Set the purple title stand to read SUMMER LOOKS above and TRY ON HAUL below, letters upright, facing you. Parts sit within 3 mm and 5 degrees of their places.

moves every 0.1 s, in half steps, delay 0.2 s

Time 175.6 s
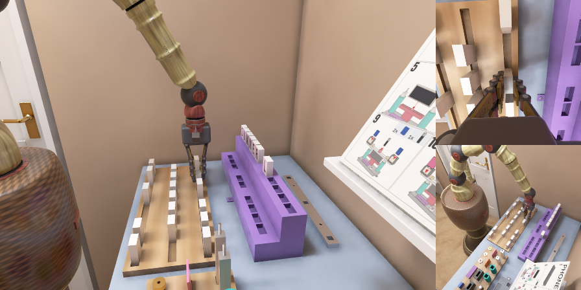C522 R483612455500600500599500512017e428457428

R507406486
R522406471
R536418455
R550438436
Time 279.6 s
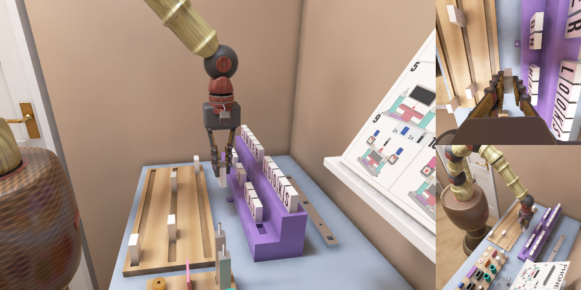C522 R504584414499600501599500512017e426446404

R566468410
R565472412
R557484423
R545500438
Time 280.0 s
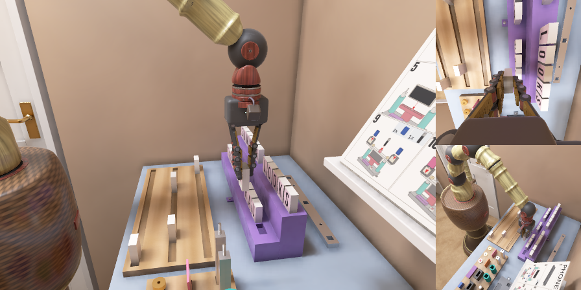C522 R517577396499600500599501512017e431448396

R525534463
R510566485
R501592498
R499598502
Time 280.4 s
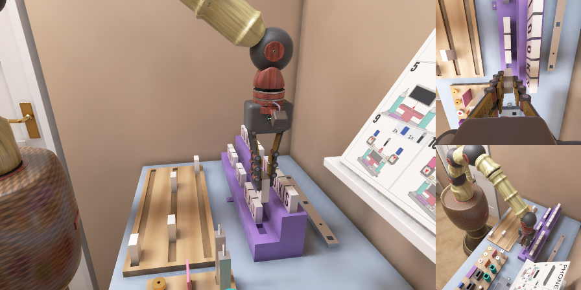C522 R526579384499600500599501512017e437453390

R497580501
R496554503
R497524501
hold
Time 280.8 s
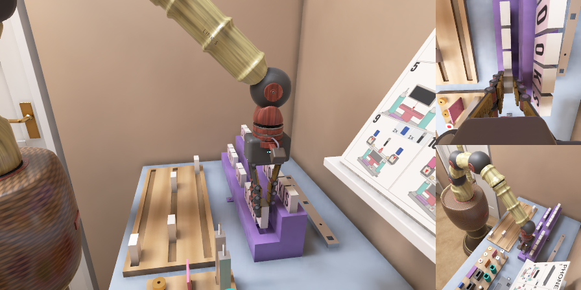C522 R526597384499600500599501512017e444462389

hold
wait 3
R496500503
hold
hold
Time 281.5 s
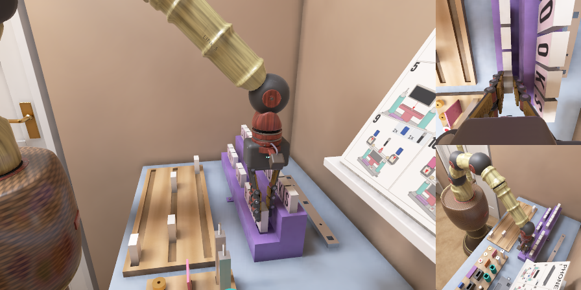C522 R526599384500600500599500512017e445463389

hold
R498504499
R498508499
R497512501
R497512501
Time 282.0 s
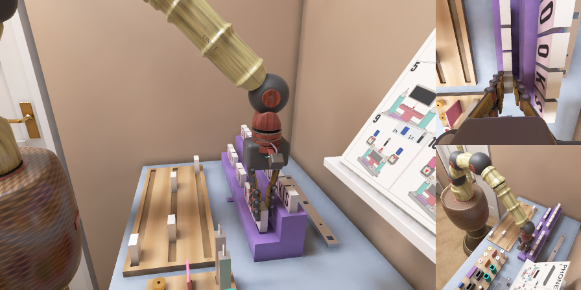C522 R526599385500600500599500512017e445463389

R497514501
R498516499
R497516501
R499514502
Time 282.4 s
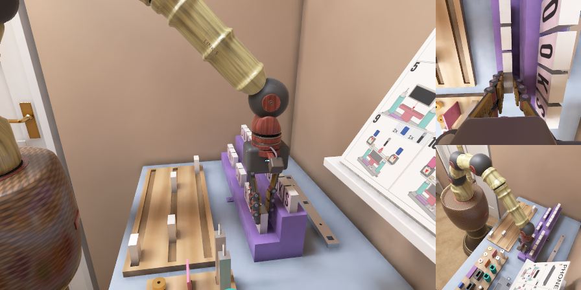C522 R526601385500600500599500512017e446465389

hold
hold
hold
R496504500500500500510
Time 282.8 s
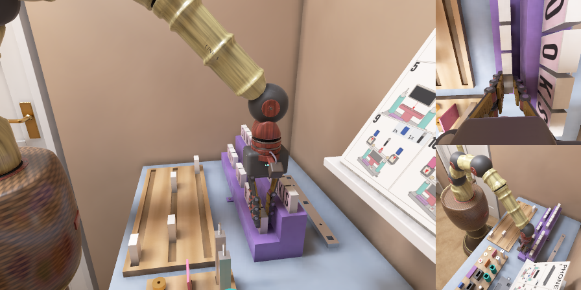C522 R526603385500600500599500512017e447466389

R496504500500500500505
hold
hold
hold
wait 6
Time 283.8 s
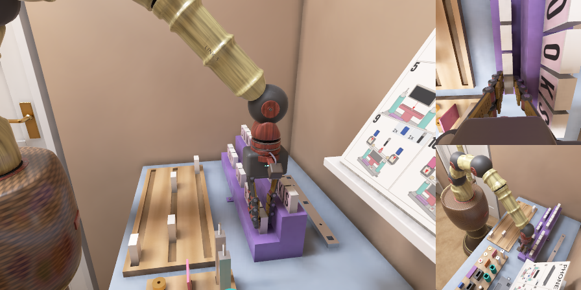C522 R525604385500600500599500512022e447466389

hold
R497474501
R496444500
R489410499
R475400496500500500540
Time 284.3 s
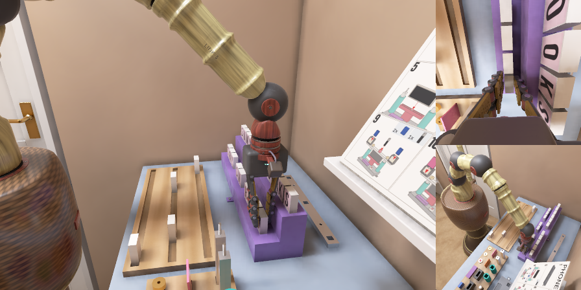C522 R525601385500600500599500512022e446466389

R454398494500500500540
R432408493501500503540
R415420491501500503540
R410426488499500502540
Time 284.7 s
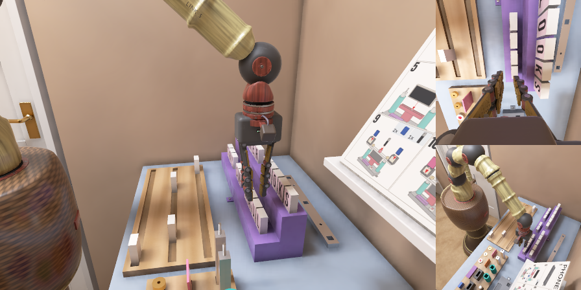C522 R521584384501600500599499512022e436453389

R407430489499500502540
R412434489499500502540
R428448492501500503540
R447464493501500503532
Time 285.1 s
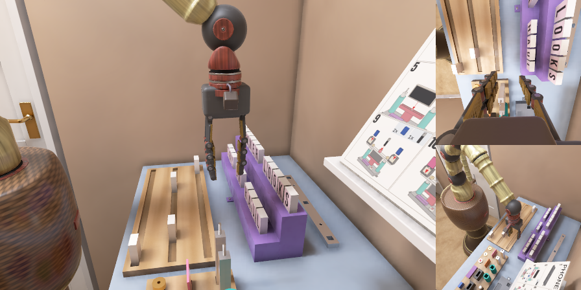C522 R502566382501600500599499512053e419438389

R472482497
hold
hold
hold
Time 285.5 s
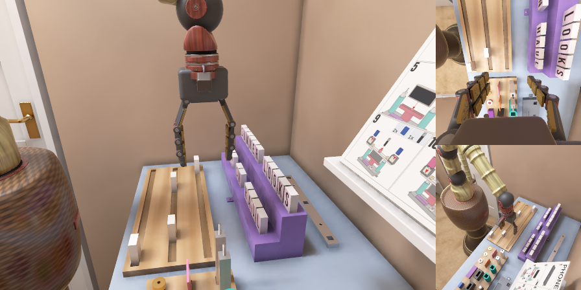C522 R493560381500600500599500512084e408431389

hold
hold
hold
hold
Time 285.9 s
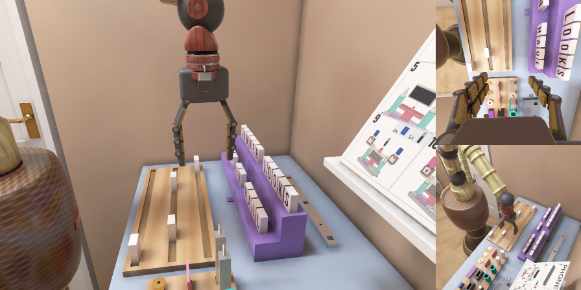C522 R493560381500600500599500512089e408432389

hold
hold
hold
hold
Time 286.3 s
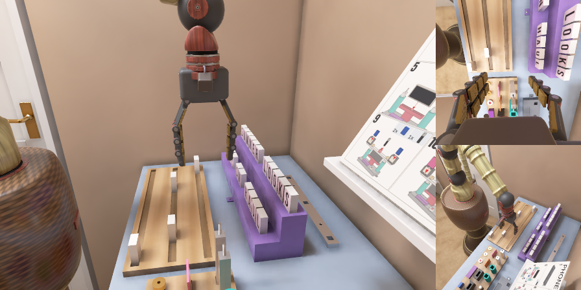C522 R493560381499600500599501512089e408432389

hold
hold
hold
hold
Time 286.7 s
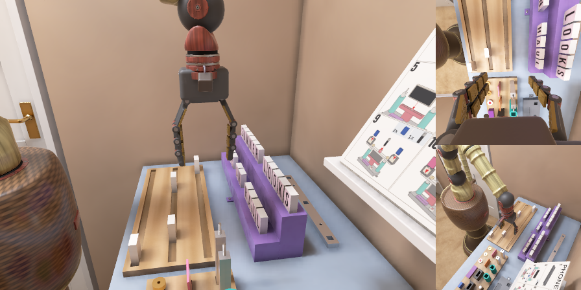C522 R493560381499600500599501512089e408432389

done
